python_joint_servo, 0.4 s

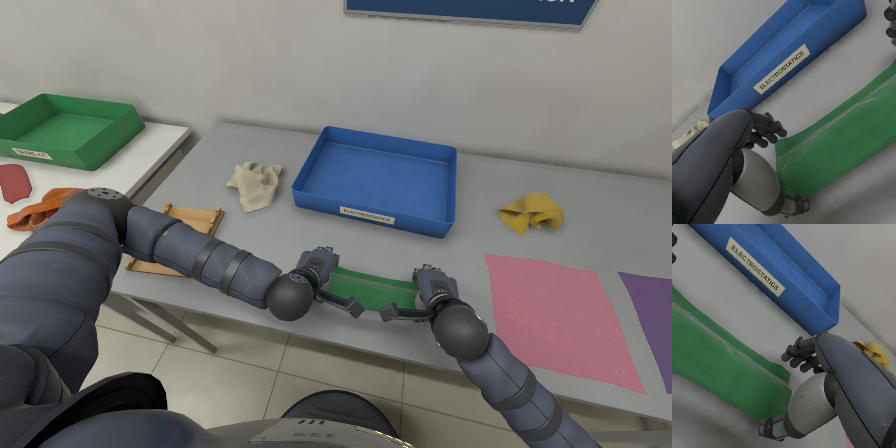R joints 1 30 -41 132 -10 -81 50, 399 -127 53, 12 0 -99, 99 1 12, 77, tips 15 0 125, 21 93 125, 4 93 126, -13 93 122, -27 93 108. L joints 66 37 -112 129 7 -82 102, 406 84 52, 12 -2 -99, -99 11 -12, 78, tips 15 -1 124, 21 -93 125, 3 -93 125, -13 -94 122, -27 -95 107. Torso joints 787. Base. Head 10 52. Camera 124 13 641, 61 11 -79, 17 -98 0
right.servo_j([0.018, 0.528, -0.720, 2.301, -0.167, -1.422, 0.869])
right.gripper.move(0.077)
right.move_thumb(0.015, 0.000, 0.125)
right.move_index(0.021, 0.093, 0.125)
right.move_middle(0.004, 0.093, 0.126)
right.move_ring(-0.013, 0.093, 0.122)
right.move_little(-0.027, 0.093, 0.108)
left.servo_j([1.153, 0.653, -1.947, 2.246, 0.124, -1.434, 1.785])
left.gripper.move(0.078)
left.move_thumb(0.015, -0.001, 0.124)
left.move_index(0.021, -0.093, 0.125)
left.move_middle(0.003, -0.093, 0.125)
left.move_ring(-0.013, -0.094, 0.122)
left.move_little(-0.027, -0.095, 0.107)
torso.move(0.787)
base.move(0.000, 0.000, 0.000)
head.move(0.175, 0.909)

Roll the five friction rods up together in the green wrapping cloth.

right.servo_j([0.011, 0.525, -0.723, 2.292, -0.181, -1.410, 0.876])
right.gripper.move(0.078)
right.move_little(-0.027, 0.094, 0.107)
left.servo_j([1.148, 0.652, -1.950, 2.238, 0.119, -1.427, 1.785])
left.move_thumb(0.015, 0.000, 0.124)
left.move_index(0.021, -0.094, 0.125)
left.move_middle(0.004, -0.094, 0.125)
head.move(0.177, 0.909)
